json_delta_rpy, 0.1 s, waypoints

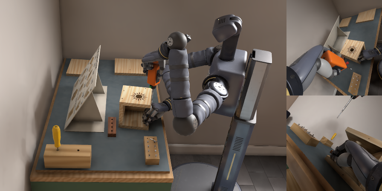R 351 268 39, 41 63 -66, 35 56 75, 0, tips 14 52 121, 22 57 126, 3 55 126, -12 50 122, -28 49 109. L 328 370 381, -1 -3 -100, -92 39 -1, 36, tips 15 -19 124, 25 -70 125, 7 -70 125, -10 -43 56, -22 -42 51. Base. Camera 60 1582 1093, 20 -81 -55, -95 -29 8

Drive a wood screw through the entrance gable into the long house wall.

{"right": {"position": {"x": 1.1, "y": 1.2, "z": -10.3}, "rotation": {"roll": -0.6, "pitch": 1.0, "yaw": 0.2}, "thumb": {"thumb_x": 1.9, "thumb_y": -1.2, "thumb_z": 0.7}, "index": {"index_x": -1.0, "index_y": -6.3, "index_z": -2.1}, "middle": {"middle_x": 1.0, "middle_y": -7.0, "middle_z": -2.5}, "ring": {"ring_x": 0.0, "ring_y": -2.6, "ring_z": -0.9}, "little": {"little_x": 0.1, "little_y": 0.0, "little_z": 0.0}}, "left": {"position": {"x": 91.7, "y": -40.1, "z": 17.0}, "rotation": {"roll": 0.0, "pitch": 0.1, "yaw": -0.1}, "grip": 0.22, "thumb": {"thumb_x": 5.1, "thumb_y": -35.1, "thumb_z": -11.1}, "index": {"index_x": -2.9, "index_y": 16.8, "index_z": -4.6}, "middle": {"middle_x": -0.9, "middle_y": 16.5, "middle_z": -5.7}, "ring": {"ring_x": -0.1, "ring_y": -0.1, "ring_z": 0.0}, "little": {"little_x": 0.7, "little_y": 0.8, "little_z": 0.6}}}
